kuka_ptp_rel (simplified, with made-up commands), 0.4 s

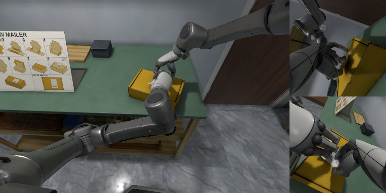R joints 104 37 -126 77 -22 37 125, 645 -31 96, -16 -16 -98, 26 94 -20, 32, tips 15 26 134, 24 75 135, 6 75 135, -11 75 131. L joints 34 13 -60 116 -33 -92 30, 591 7 115, 62 36 -70, -77 46 -45, 20, tips 15 -31 134, 25 -67 135, 6 -67 135, -12 -68 131. Torso joints 626. Base. Camera 131 8 561, 64 8 -76, 12 -99 0

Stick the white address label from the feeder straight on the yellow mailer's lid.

R: PTP_REL {A1 0.05, A2 0.06, A3 -0.01, A4 0.14, A5 -0.04, A6 -0.07, A7 0.04}
R: GRIP(37.2)
L: PTP_REL {A1 -0.67, A2 0.01, A3 -0.50, A4 1.21, A5 -0.76, A6 -0.80, A7 -0.35}
L: GRIP(23.7)
L: SET_thumb({thumb_x -0.4, thumb_y -1.3, thumb_z 0.5})
